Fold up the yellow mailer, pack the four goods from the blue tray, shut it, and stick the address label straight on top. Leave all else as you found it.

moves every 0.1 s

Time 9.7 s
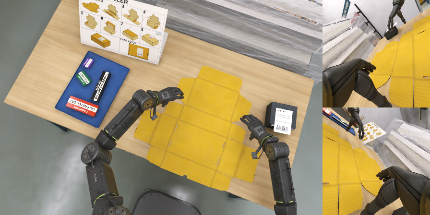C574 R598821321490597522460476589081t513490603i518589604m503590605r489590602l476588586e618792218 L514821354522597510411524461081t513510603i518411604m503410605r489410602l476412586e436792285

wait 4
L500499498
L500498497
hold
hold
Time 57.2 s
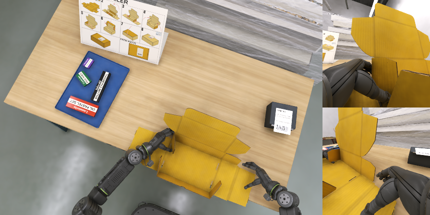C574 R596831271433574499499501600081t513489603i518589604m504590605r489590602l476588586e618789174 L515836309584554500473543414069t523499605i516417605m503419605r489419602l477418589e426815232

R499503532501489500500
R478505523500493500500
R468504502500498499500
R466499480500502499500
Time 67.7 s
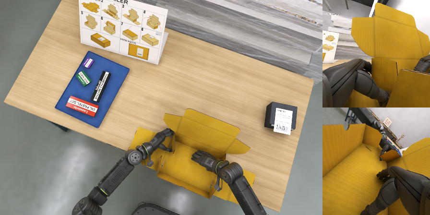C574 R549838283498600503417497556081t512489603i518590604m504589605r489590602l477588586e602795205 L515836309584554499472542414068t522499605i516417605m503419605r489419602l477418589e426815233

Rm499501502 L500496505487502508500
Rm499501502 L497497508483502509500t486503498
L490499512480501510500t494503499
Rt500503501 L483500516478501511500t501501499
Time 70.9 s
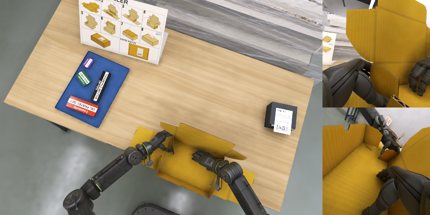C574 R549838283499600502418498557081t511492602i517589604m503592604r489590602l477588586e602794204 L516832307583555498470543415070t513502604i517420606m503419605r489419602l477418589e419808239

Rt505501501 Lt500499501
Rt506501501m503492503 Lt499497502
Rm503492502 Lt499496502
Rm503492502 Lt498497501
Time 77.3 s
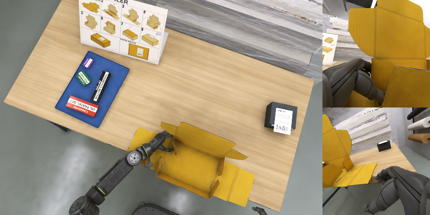C574 R600840227425552542549500587063t513501604i517577605m503577605r490578602l477579590e606785125 L515836307584554500471544415059t517491605i518421605m503419605r489419602l477418589e423813234

R474529516501500502500e490527513 L501507500
R470512516501500500500e498512510 Lt487513498
R471495515501499497500 Lt487515498
R478476513502497493500 Lt487517498
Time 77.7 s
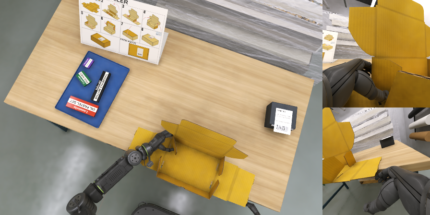C574 R591846232425551542549499587063t513501604i517577605m503577605r490578602l477579590e604791128 L515836308583555498471541414058t519491605i518422605m503419605r489419602l477418589e421811236

R487465512503495490500 Lt485520497
R493463512505491488500 Lt482523495
R496468514506487487500 Lt480526492
R498479511505489489500 Lt477527490
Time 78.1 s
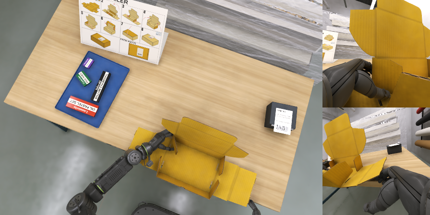C574 R588836235428558539541490591063t513501604i517577605m503577605r490578602l477579590e611783130 L515836308583555498471541414059t519492607i518422606m503419605r489419602l477418589e421811236

Ri501501501 Lt475525490
Lt475522491
Lt477517494
R499499501500499500500 Lt478512495
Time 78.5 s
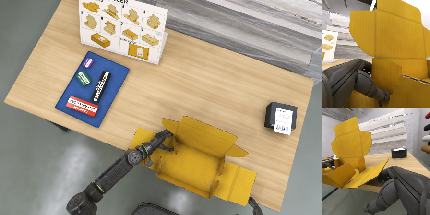C574 R588833237430561536535485593064t513501604i518578606m503577605r490578602l477579590e612782132 L515836308583555498471541414060t518493606i518422605m503419605r489419602l477418589e421811236

Lt479507496
Ri500500499 Lt478505496
Lt477504495
Ri500500499 Lt476507496
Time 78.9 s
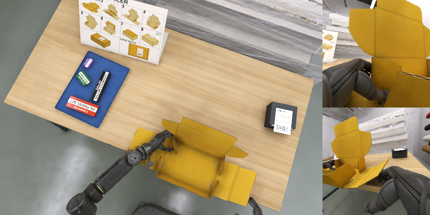C574 R588833237429561536534485593063t513501604i518577605m503577605r490578602l477579590e613782132 L515836307583555498471541414058t518490605i518420605m503419605r489419602l477418589e421811236

L499500501500500500500
hold
L499501502
hold
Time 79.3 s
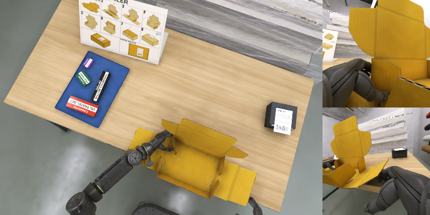C574 R588833237429561536534485593063t513501604i518577605m503577605r490578602l477579590e613782132 L515835307584555497471540413059t514492605i517421605m503419605r489419602l477418589e421810237

Lt481513497
R498498502501499498500i501500500 L498504500t479520494
R497492507503494494500 L498508500503501502500t477521493
R496486511505489490500 L499511499504501503500t474523489
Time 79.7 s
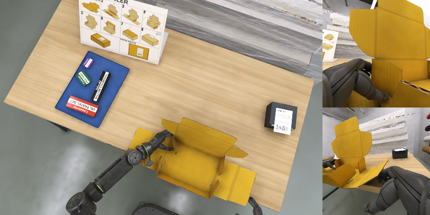C574 R588832237430562535532483593063t513501604i518577605m503577605r490578602l477579590e613782132 L515835308584555498471540413061t515494606i518422606m503419605r489419602l477418589e421810237

R495481515507485486500 Lt472523488
R494479517508483485500i500500501 Lt469523487
R494480518508482484500 L500510498t466520487
R493481518508482485500 Lt467516489
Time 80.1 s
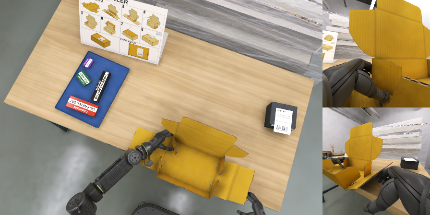C574 R587826242434570529512472595063t513501604i518577606m503577605r490578602l477579590e616780138 L515835308583556498471541414060t517493606i518422605m503419605r489419602l477418589e421810237

R492482518509482485500i500501500 L500510498503501501500t468511491
R491482518510483485500 Lt469505492
R489483519511483486500 Lt470501493
R487484520512483487500i500502499 Lt471501493
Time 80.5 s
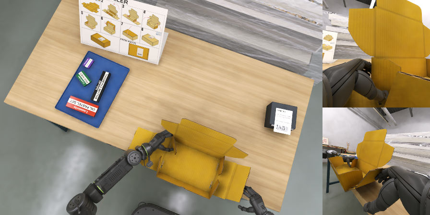C574 R585821247442577525488462592063t513501604i518576606m503577605r490578602l477579590e618782144 L515836307583556498470541414058t517490605i518420605m503419605r489419602l477418589e421811236

R486485521512483488500 Lt470503493
R485486521513483488500
R484487521513482488500
R482487521514482489500i500503500
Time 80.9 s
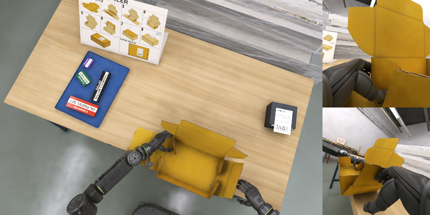C574 R580816253448581525466453581063t513501604i518576605m503577605r490578602l477579590e617788151 L515836307583556498470542414057t516489604i518420605m503419605r489419602l477418589e421811236

R479489522514482490500
R477490523513482490500
R475491524513482490500e494514536
R477492522512483491500
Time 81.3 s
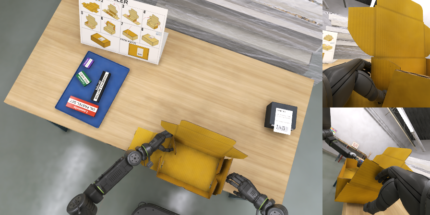C574 R574813259452583527445447564063t513501604i517577606m503577605r490578602l477579590e615794162 L515836307583556498470542414057t516489604i518420605m503419605r489419602l477418589e421811236

R483495516508488494500
Ri501502499
hold
hold
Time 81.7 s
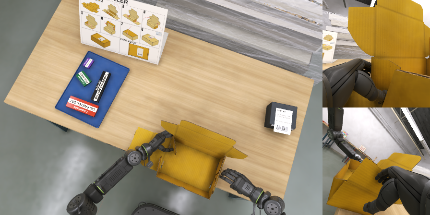C574 R570812263453584529436446554063t513501604i518578605m503577605r490578602l477579590e614795168 L515836307583556498470542414057t517489604i518420605m503419605r489419602l477418589e421811236

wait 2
R499500502500500500500
R498501503
Ri500501500
hold
Ri499501501
hold
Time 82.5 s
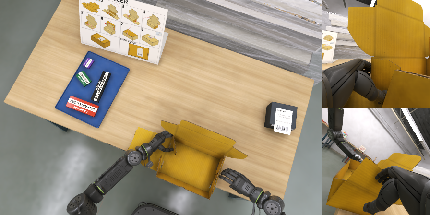C574 R570812263453584529436445554064t513501604i518578605m503577605r490578602l477579590e614796168 L515836307583556498470542414057t516489604i518420605m503419605r489419602l477418589e421811236

hold
hold
R485501511501494496500t500496501i500505500m500504500r500503500l500503499 L500506501508500499500
R473503518502488491500t500494500i500508499m500506500r500505500l500504498 L500505501512500497500
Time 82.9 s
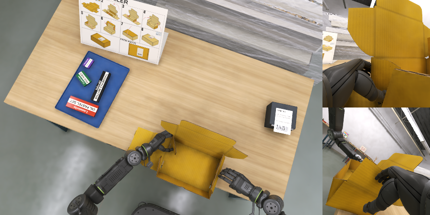C574 R568812264454584528434446552067t513499605i517579606m503579606r490580602l477581589e614796169 L515836307584555499470544415058t516490604i517420605m503419605r489419602l477418589e422812235

R467509520501485488500i500509499 L499505501512500497500
R471516515498488488500 Lt482511499
R478516502497499490500t500499500i501505499 Lt485518498
R484511490497511494500i501500499 Lt488520497
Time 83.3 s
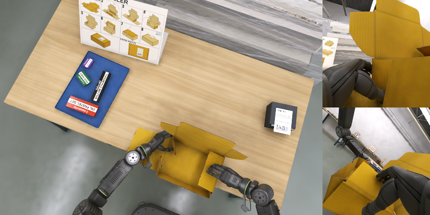C574 R560816268462590523423456546077t512495604i518587605m503582605r490583602l477581589e611797179 L514836308585553503472550418059t520491605i517421605m503419605r489419602l477418589e426816230

R487505480498520496500i500497500 Lt487525495
R489502475498524498500i500497500 Lt485526494
R488502474499525498500m502499500 Lt484524494
R489501478499521499500i500498500 Lt483521495
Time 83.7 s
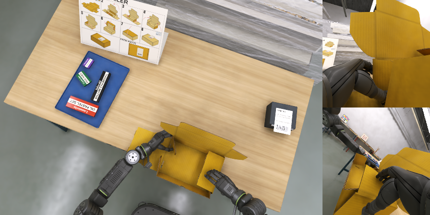C574 R556817261471591530436459565077t512495604i517585605m503585605r490583602l477581589e614796169 L514835308585553504472551419060t521493605i518422606m503419605r489419602l477418589e427816230

R492500485500514500500i500498501m502497500 Lt482517496
Ri501497501 Lt481510498
hold
Ri501497501m499499501
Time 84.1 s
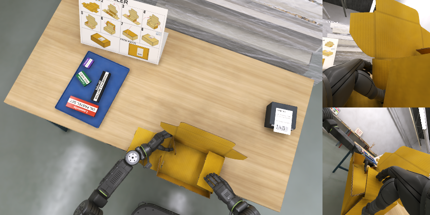C574 R555817258474591532442458570075t512495604i517584605m504583605r490583602l477582589e614796163 L514836308585553503472551419058t520491605i518421605m503419605r489419602l477418589e427817229

Ri501497501m499500500
R500500501500500500500 L500500500500500500500t482512497
Ri501497501
hold
Ri500496500 Lt486510498
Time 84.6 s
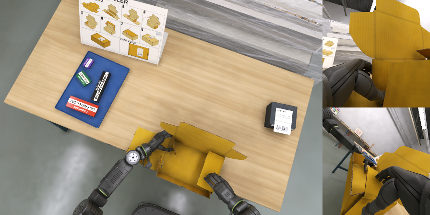C574 R555817259474591532443458570075t512495604i518584606m503583605r490583602l477582589e614796163 L515835308585552503472550418060t518493605i518422605m503419605r489419602l477418589e426816230

Ri500496500
hold
R499501499
R498502496500503500500 L500505499
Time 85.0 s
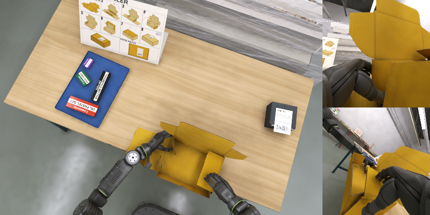C574 R555817259474591533443458570075t512495604i518583605m503583605r490583602l477582589e614796163 L514835308585552503472550418061t518493605i518422605m503419605r489419602l477418589e426816230

R495503492502507501500 L502508499502500501500
R492503488503511501500i500497501 L502509498503500501500
R490504486503513502500i500497501
R488504485504516503500
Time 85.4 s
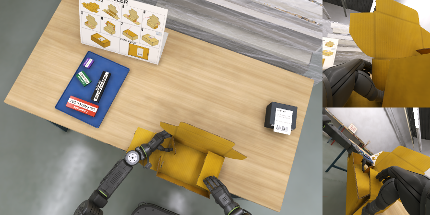C574 R553817255476589538452455575075t512495604i517583605m503583605r490583602l477582589e611799158 L514835308585552503472551419059t519491604i518420605m503419605r489419602l477418589e427817229

R485506485506519504500
R481507490508521504500
R478508499508521503500
R485508512504516502500
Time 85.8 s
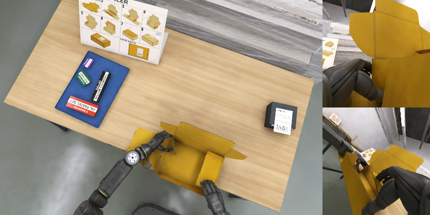C574 R547819253482584550471446579074t512495604i516582605m503583605r490583602l477582589e595810147 L514836307585553503472551419059t520491604i518420605m503419605r489419602l477418589e427817229

R496508523499510500500
R504510526491504497500i503499500
R506512522484501494500
R505511515479500493500i501500500
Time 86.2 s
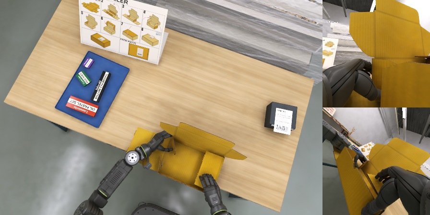C574 R547822259487589543474455585075t513495604i519581605m503583605r490583602l477582589e587816154 L514836307585552503472551419059t520491604i518420605m503419605r489419602l477418589e427817229

R504510509477500492500i500501500
R503509506475500493500t499502500i499501500
R504508504475499492500t498502500i499501500e513493547
R510506499480494493500i499501500e529482536
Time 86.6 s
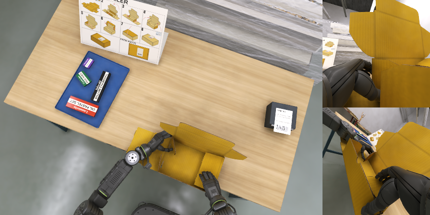C574 R548825260494598518471481594074t514496604i518582605m504583605r490584602l477582589e589817168 L514836307585552503472551419059t520491604i518420605m503419605r489419602l477418589e427817229

R517503493487487495500m500500501e545469518
R521502493493480497500e547466506
R521501498497477499500t498501500
R519502504498475500500t499500500
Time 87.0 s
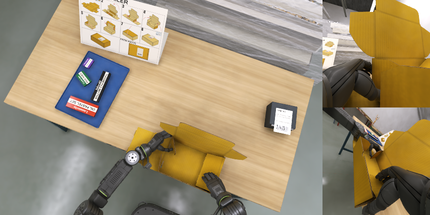C574 R554825258496599510451490587075t512497604i518583605m504585605r490585602l477582589e602807173 L514836308585552503472551419059t520491604i518421605m503419605r489419602l477418589e427817229

R518502509499475501500t500499500m499497500r499497500
R516502512499475501500t501499500
R515502514500475501500m499497500
R512502515500475500500m499497500r498498501
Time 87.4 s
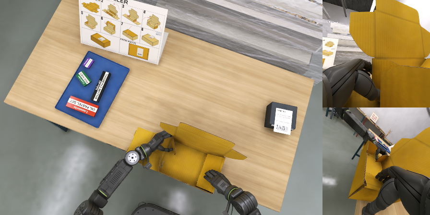C574 R558826262493599507429490570075t512496604i518583605m504584605r490584602l477582589e608801177 L514836308585552503472551419059t520491604i518421605m503419605r489419602l477418589e427817229

R509502517500475500500
R507501518500474500500e505485531
R506501519500475501500e507479534
R505501515500480500500m499498500r500499500e507480528
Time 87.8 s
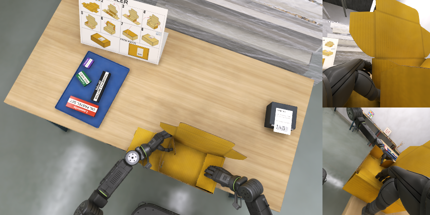C574 R560826267491599505412490547075t513496604i518583605m503583605r488582603l477582589e609797186 L514836308585552503472551419059t520491604i518421605m503419605r489419602l477418589e427817229

R504501510r501500500e504487517
R502501505500495500500r501501500e502494508
hold
Ri499500500
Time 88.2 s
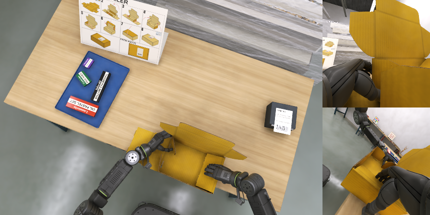C574 R561826269491599504409490540075t513496604i518583605m503582605r489583603l477582589e611794191 L514836308585552503472551419059t520491604i518421605m503419605r489419602l477418589e427817229

Rm500499501
Rt500505500r500497500l500496502
Rt500506500m500499500l500495502
R501502501m500499500r500496500
R500502501499500499500t500505500m501500500r500496500l500496501
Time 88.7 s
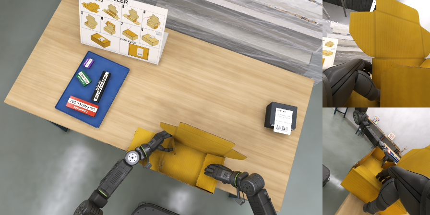C574 R561826269491599505409490541069t513501604i517584605m503582605r489580602l477577591e611794191 L514836308585552503472551419059t520491604i518421605m503419605r489419602l477418589e427817229

R500503502t500506500m500500501l500494501
R500503502499499499500r500501500l500493501
Rt500505500l500494500
R500503501t500505500m500501500l500495500
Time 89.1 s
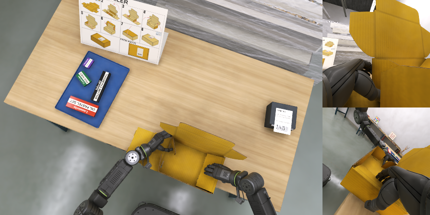C574 R561827269491600504409491540063t513507604i517583605m504583606r490580602l477569592e610794192 L514836308585552503472551419059t520491604i518421605m503419605r489419602l477418589e427817229

R499504501499499498500l500495500e502494504
R500507501498498495500t500504500l499495500e503490508
R501511500497497492500t500504500l500495500e502491510
R503513500497496493500t500504500l500501500e500495509
